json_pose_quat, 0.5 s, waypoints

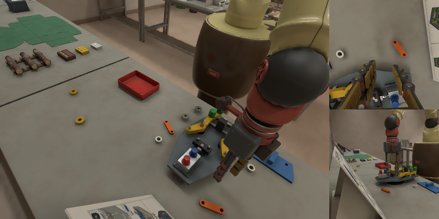R 651 248 102, 0 0 -100, 96 -29 0, 38. Base. Camera 927 226 504, -60 -39 -70, -61 79 8
{"arm": {"position": [0.651, 0.248, 0.102], "rotation": [0.000, -0.804, -0.595, -0.002], "gripper": 0.038}, "base": [0.000, 0.000, 0.000]}

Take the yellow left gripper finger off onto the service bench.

{"arm": {"position": [0.599, 0.231, 0.127], "rotation": [0.002, -0.939, -0.343, -0.003]}}
